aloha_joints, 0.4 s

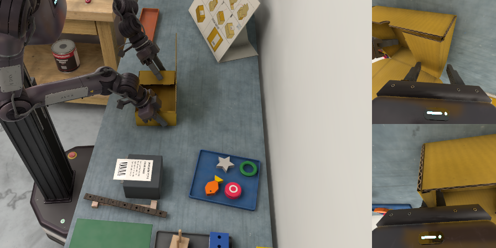R joints -20 0 -28 100 36 -46 -5, 413 -103 23, 53 -5 -85, 9 100 0, 9. L joints 62 52 -120 112 3 -33 110, 413 94 78, 51 -39 -77, 17 92 -35, 66. Torso joints 881. Base. Camera 406 -955 1020, 7 64 -77, 100 -8 2
[1.090, 0.904, -2.088, 1.956, 0.046, -0.579, 1.913, 0.60, -0.346, 0.002, -0.485, 1.740, 0.627, -0.807, -0.084, 0.09, 0.881, 0.000, 0.000, 0.000]

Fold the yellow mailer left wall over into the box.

[1.109, 0.847, -2.081, 1.956, -0.045, -0.720, 1.968, 0.40, -0.345, -0.002, -0.483, 1.684, 0.614, -0.738, -0.053, 0.00, 0.880, 0.000, 0.000, 0.000]
